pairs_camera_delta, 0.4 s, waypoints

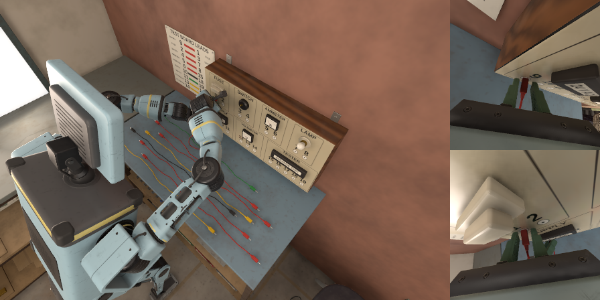R -50 -232 1191, 21 -25 94, 64 77 6, 25. L -66 -138 1338, 73 21 65, 62 18 -76, 25. Base. Camera 1099, 0 -59 -81

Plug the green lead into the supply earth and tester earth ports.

R: position x=-6 y=+6 z=-11 rotation rx=-0.4 ry=+0.4 rz=+0.5 | L: position x=-14 y=+4 z=-10 rotation rx=+0.0 ry=-0.6 rz=-0.5 | base forward=+0 left=+0 turn_left=+0.0
